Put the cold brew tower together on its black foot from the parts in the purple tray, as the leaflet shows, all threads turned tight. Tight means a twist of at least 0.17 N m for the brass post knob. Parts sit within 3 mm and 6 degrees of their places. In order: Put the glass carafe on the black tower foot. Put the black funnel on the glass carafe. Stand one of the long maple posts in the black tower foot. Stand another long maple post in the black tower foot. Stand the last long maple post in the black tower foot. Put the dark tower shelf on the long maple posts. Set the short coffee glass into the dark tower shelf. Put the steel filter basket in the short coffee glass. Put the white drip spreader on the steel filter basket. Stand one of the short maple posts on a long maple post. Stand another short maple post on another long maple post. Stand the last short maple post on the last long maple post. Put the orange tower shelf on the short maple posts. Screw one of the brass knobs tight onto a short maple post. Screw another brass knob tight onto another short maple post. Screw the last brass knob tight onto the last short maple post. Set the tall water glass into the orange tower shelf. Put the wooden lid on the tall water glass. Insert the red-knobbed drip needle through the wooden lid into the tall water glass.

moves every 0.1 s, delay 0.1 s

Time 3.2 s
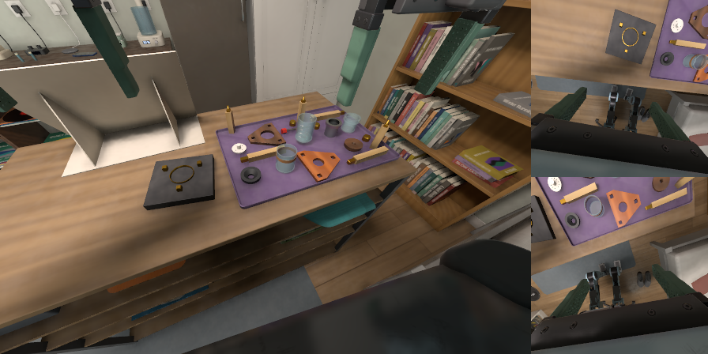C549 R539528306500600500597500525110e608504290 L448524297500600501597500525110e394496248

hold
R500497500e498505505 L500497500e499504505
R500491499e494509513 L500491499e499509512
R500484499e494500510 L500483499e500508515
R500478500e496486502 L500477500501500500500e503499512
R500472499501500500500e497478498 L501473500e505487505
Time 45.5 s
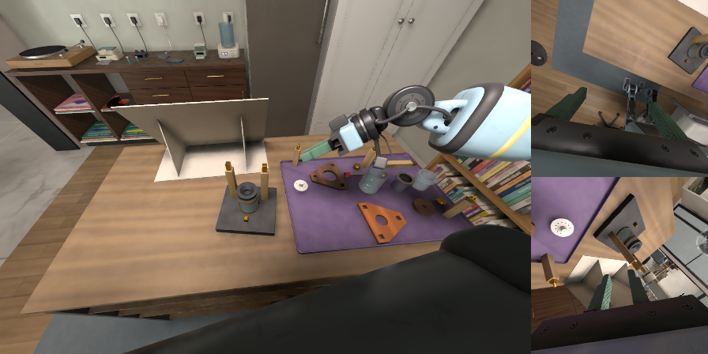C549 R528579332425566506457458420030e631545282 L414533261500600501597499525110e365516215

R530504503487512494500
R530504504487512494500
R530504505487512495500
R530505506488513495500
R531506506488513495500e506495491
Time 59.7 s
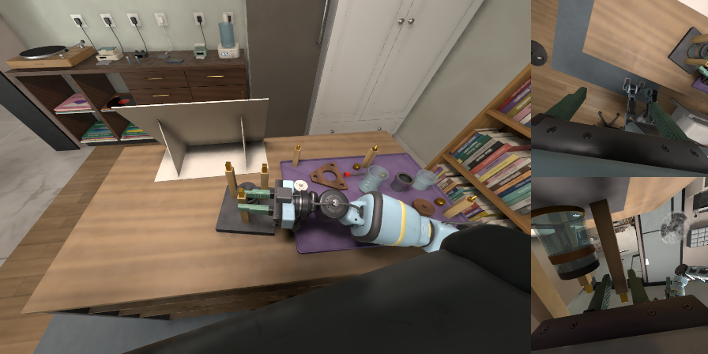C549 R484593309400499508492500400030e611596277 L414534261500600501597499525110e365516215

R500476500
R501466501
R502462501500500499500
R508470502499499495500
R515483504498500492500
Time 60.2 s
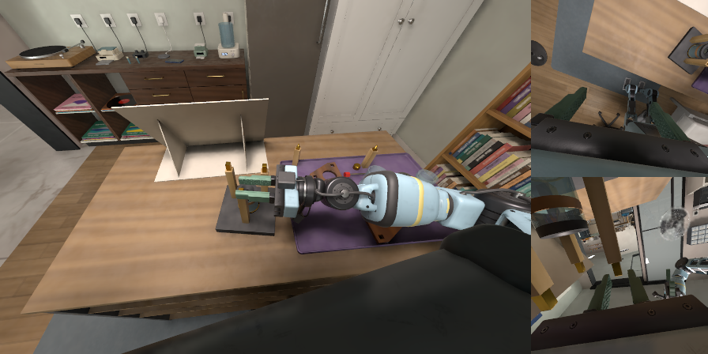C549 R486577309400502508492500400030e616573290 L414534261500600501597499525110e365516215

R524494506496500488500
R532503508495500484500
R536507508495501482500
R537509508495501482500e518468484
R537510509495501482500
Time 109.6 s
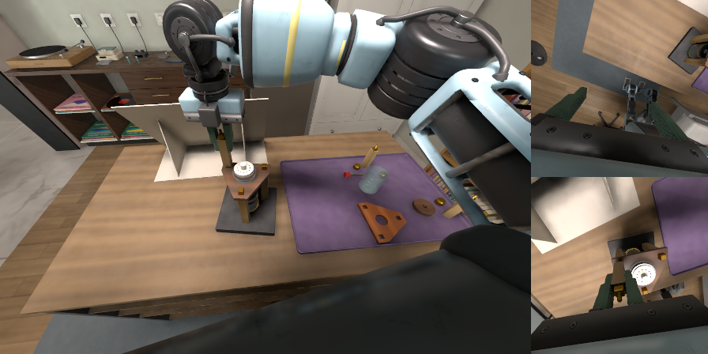C549 R476571330500600500600500493019e551522312 L414533261500600501597499525110e365516215

hold
R500500500
hold
R500503500
R500505500
R500506500
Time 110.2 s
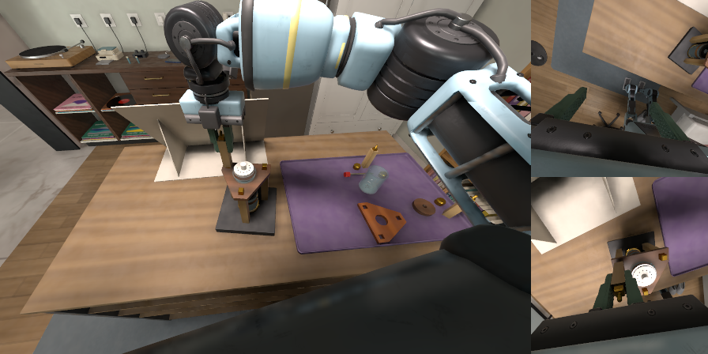C549 R476572330500600500600500493019e551523312 L414533261500600501597499525110e365516215

R500505500
R500503500
hold
hold
R500502500500500500511
hold
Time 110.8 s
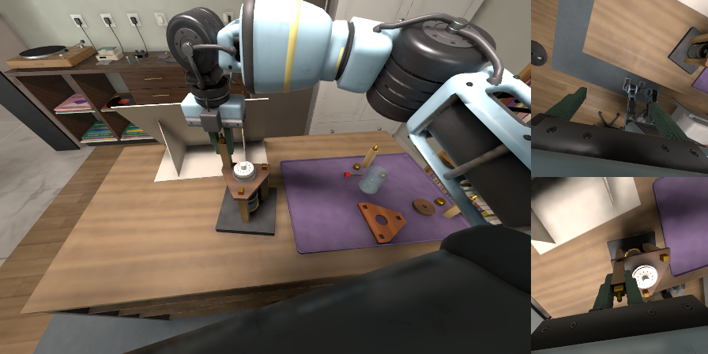C549 R476573330499600500600501493021e551524312 L414533261500600501597499525110e365516215

hold
hold
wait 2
R500488500
R500475500
R500464500
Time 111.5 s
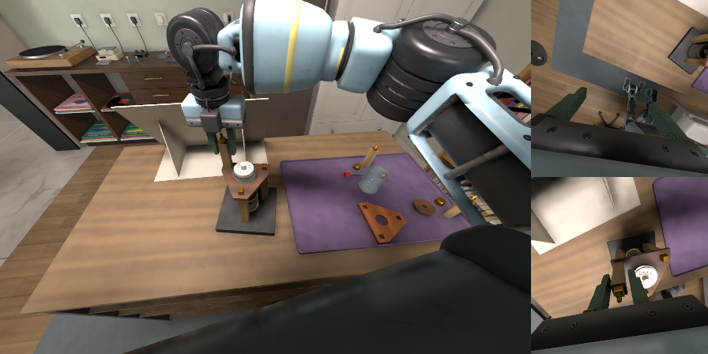C549 R476570330499600500600501493030e551521311 L414533261500600501597499525110e365516214

R502459501500501500500
R510462504500503500500
R521473507500507500500
R535492511500512500500e530493502
R545508514500515500500e542501504
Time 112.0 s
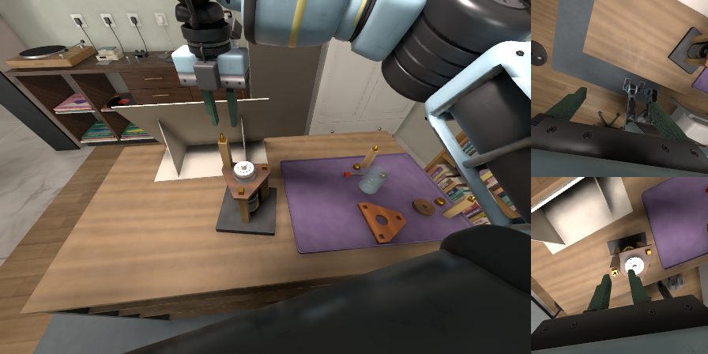C549 R482552332499600500599501485030e557514310 L414533261500600501597499525110e365516215

R549517515499516500500e546508504
R549519516499516500500e545511502
R548519515500516500500e543510499
R549520515500516499500
R549518515500516499500
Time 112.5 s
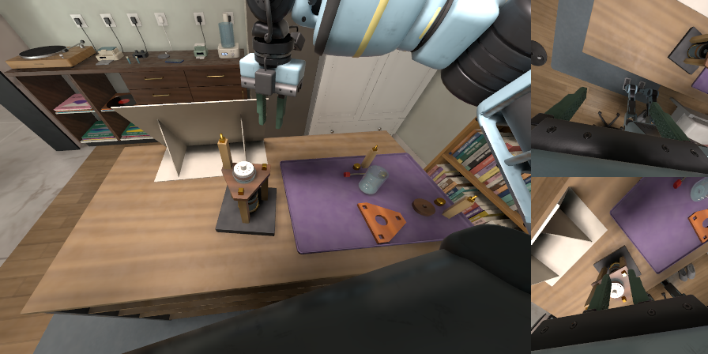C549 R509562340499600500590501456030e582519310 L414534261500600501597499525110e365516214

R549519515500516500503
R549519515500516500500
R549519515499516500500
R548519516500516500500e532510488
R549519515500517500500e530509487
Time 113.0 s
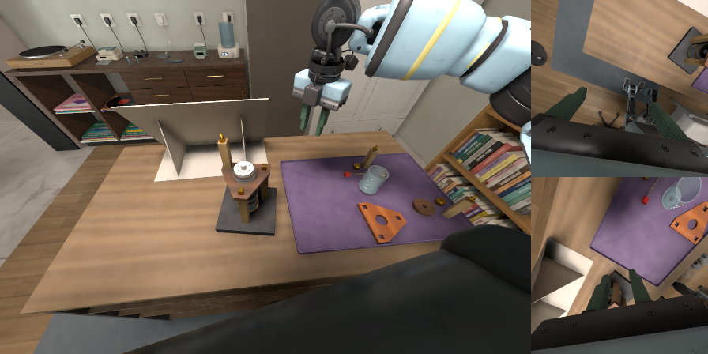C549 R535572348499600500572501431033e601526305 L414533261500600501597499525110e365516214

R548518515500516499500e527510487
R549519515500516499500e524509487
R548518516500516500500
R549519515500516500500
R548518515500516500500
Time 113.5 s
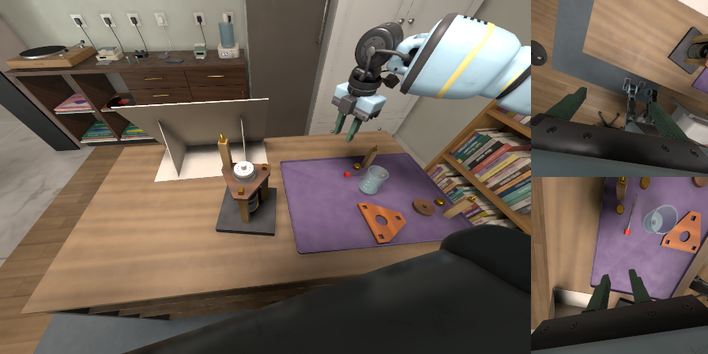C549 R562582357499600500548500412033e614532298 L414534261500600501597499525110e365516214

R549519515500516499500
R549519516501516499500
R547518515501516500500
R544517513500515500500
R537514511500512500500
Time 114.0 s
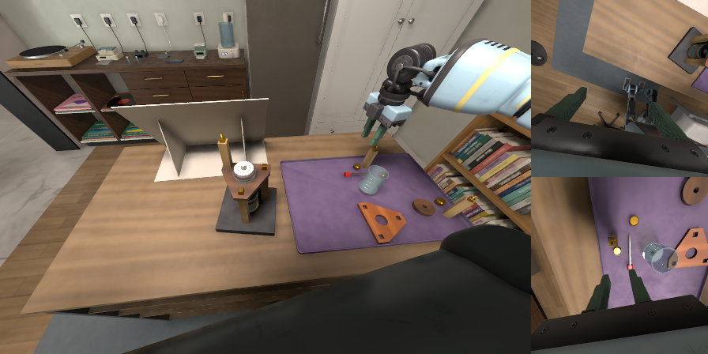C549 R591593366499600500516500401033e620537294 L414534261500600501597499525110e365516215

R521508507500507499500
R507502503
R500500500
hold
R500500500
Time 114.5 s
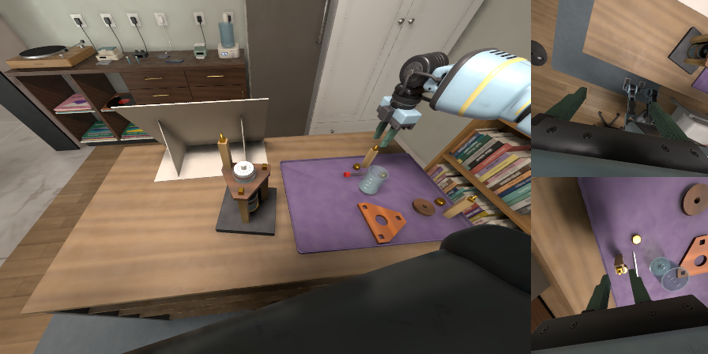C549 R596596367500600500510500400033e620538294 L414534261500600501597499525110e365516215

hold
hold
R499507500e500498499
R499516500
R500520500
R500522500
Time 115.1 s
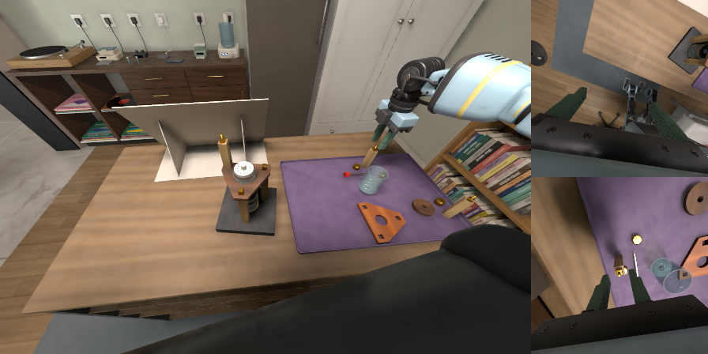C549 R596600368500600500510500401033e620539295 L414534261500600501597499525110e365516215

R500521500
R500521500
R500519500
R500516500
R500509500
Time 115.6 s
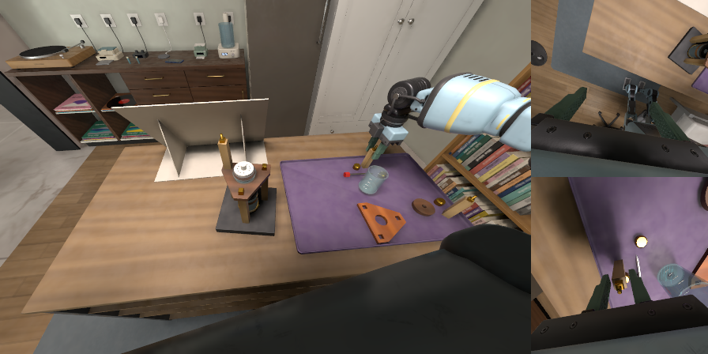C549 R596611368500600500510500401033e619543295 L414534261500600501597499525110e365516215

hold
hold
R500499500501501500467
hold
R500500500500500500500
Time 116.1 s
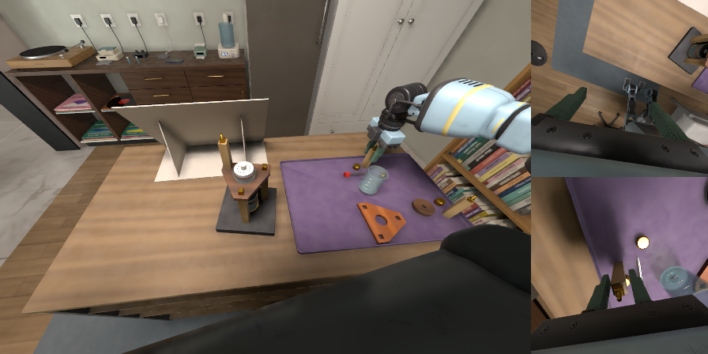C549 R596613368500600501509501400020e619544295 L414534261500600501597499525110e365516215

hold
hold
hold
R500490500
R497480499
R484474494500501500500
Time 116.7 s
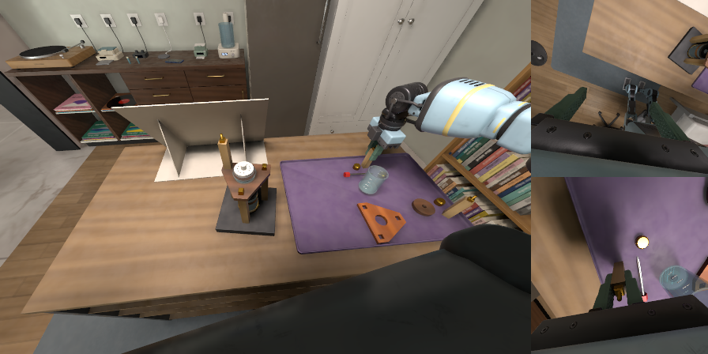C549 R596610367500600500509500400019e620542295 L414534261500600501597499525110e365516214

R469473488500502500500
R460475484500502500500
R456477481499502501500e497489502
R455479481499502501500e494487504
R454479482500503500500
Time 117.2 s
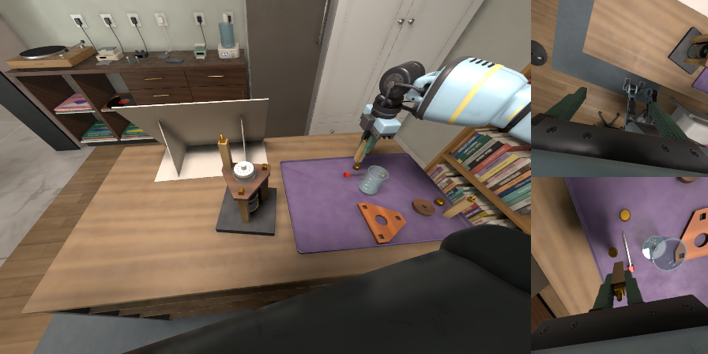C549 R577596360499600501506501400019e619536295 L414534261500600501597499525110e365516215

R454480482
R455480481499502500500
R455479481499503500500
R454478482500503500500e481487511
R454479481500502500500e477484512
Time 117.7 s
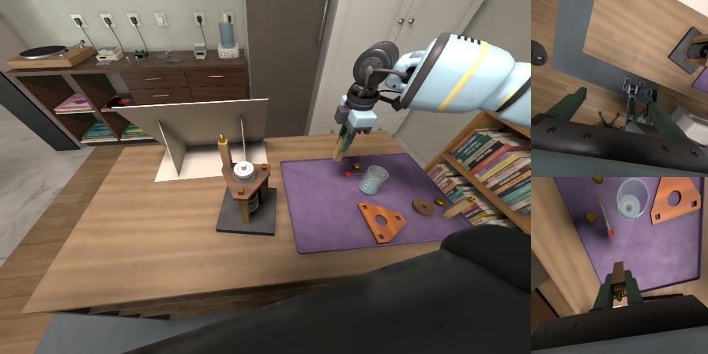C549 R552585350500600500501500400019e610531301 L414534261500600501597500525110e364516214

R454479481500502501500
R455479481499502501500
R455478482500502500500
R455479482500503500500
R454479482500503500500e466484509
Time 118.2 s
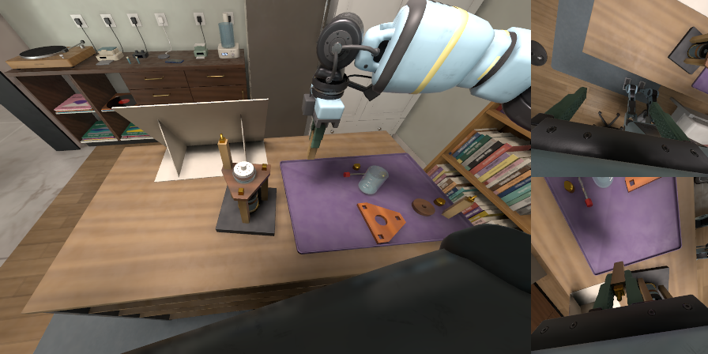C549 R527573339500600501497501400019e595524307 L414534261500600501597500525110e364516215

R454479482500502500500e464482507
R455480481500502500500e464483505
R457483482500503500500
R462490485
R477503491500501501500
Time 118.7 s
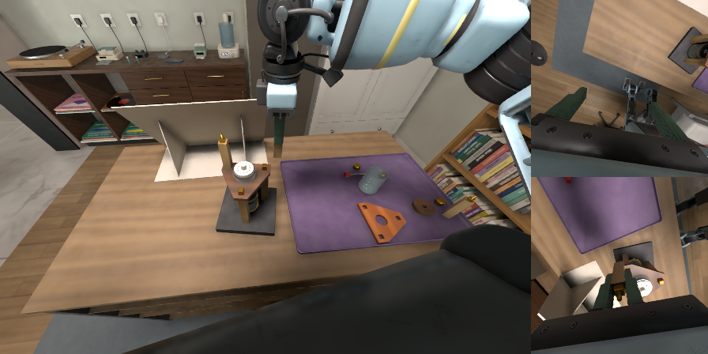C549 R501563329501600500492500400019e576515310 L414534261500600501597499525110e365516215

R492513497
R500511500
hold
R500501500
hold
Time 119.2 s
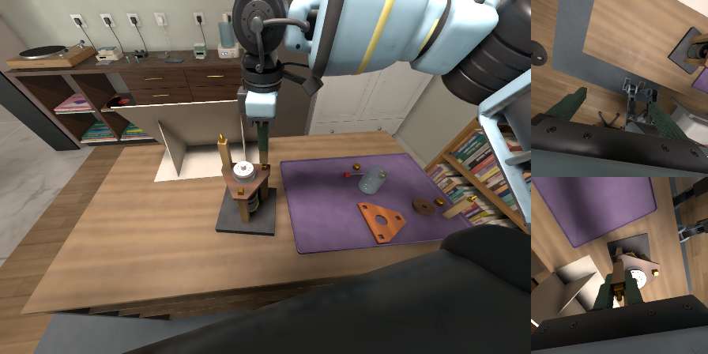C549 R499566328500600500491500400019e574517311 L414534261500600501597499525110e364516214

hold
hold
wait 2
R501504500
R501509499
R501511500
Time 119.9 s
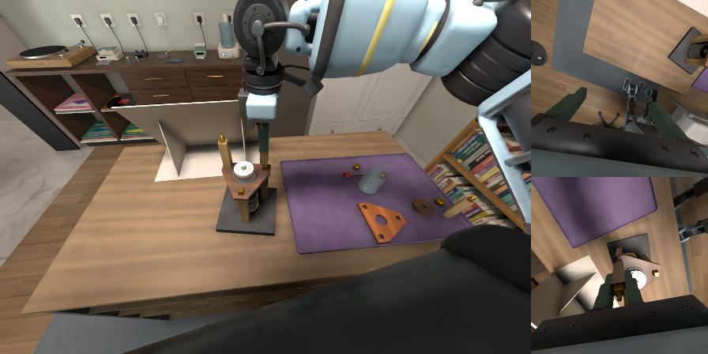C549 R499568328500600500492500400019e575518311 L414534261500600501597499525110e365516215

R500509500
hold
hold
R500500500
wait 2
R500503500
R500505500
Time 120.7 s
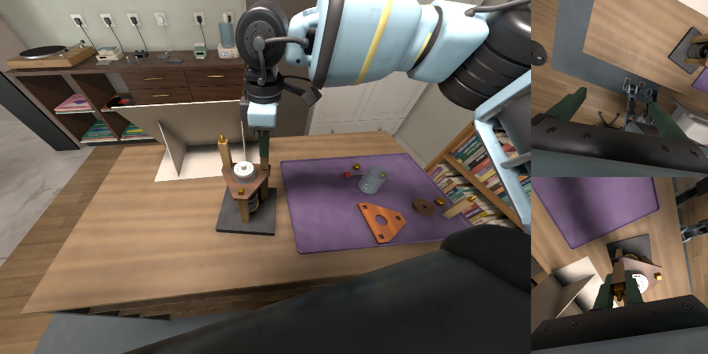C549 R500571328500600500492500400019e575520312 L414534261500600501597499525110e365516214

R500506500
R500505500
R500503500
hold
hold
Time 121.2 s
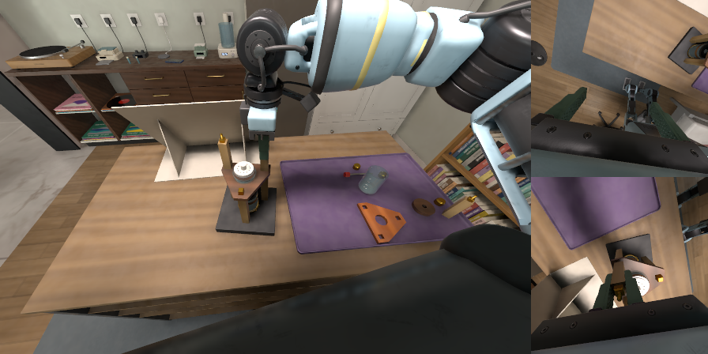C549 R499573328500600500491500400019e575520312 L414534261500600501597499525110e365516215

R500502500500500500511
hold
hold
hold
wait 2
R500488500
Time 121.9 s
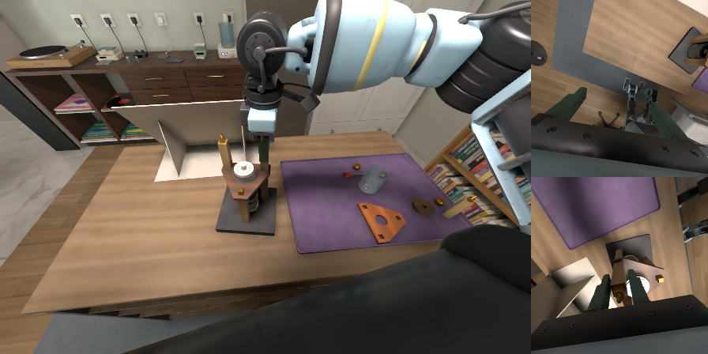C549 R499574328500600500491500400030e575521312 L414534261500600501597499525110e365516215

R500476500
R500466500e497483495
R503463500e500480493
R519475498500503500500
R538492497500506500500
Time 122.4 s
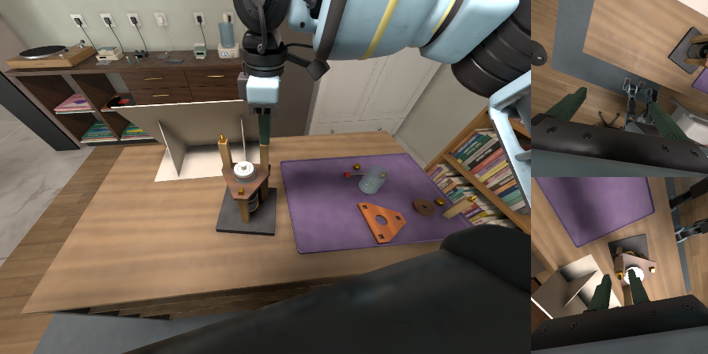C549 R503558327500600500490500401030e578513309 L414534261500600501597499525110e365516215

R549506496499507500500
R551512496499508500500
R551514496500508499500
R551514495500508499500e547512482
R551515495499508500500e545513479
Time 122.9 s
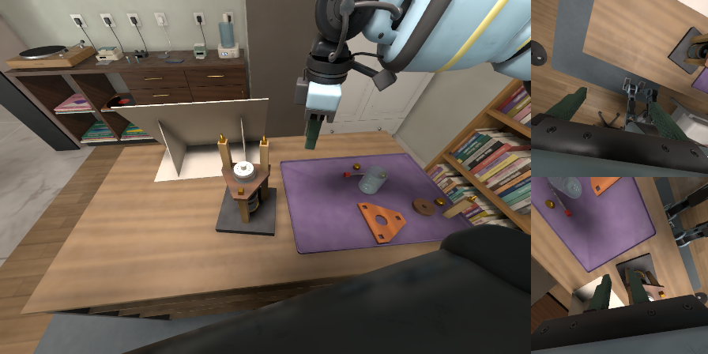C549 R530564325500600501475501403030e603519302 L414534261500600501597499525110e365516214

R551515495499508500500e544514476
R551514495500507499500e541515474
R550514495500507499503e538516472
R550514496500508500500
R551514496500508500500
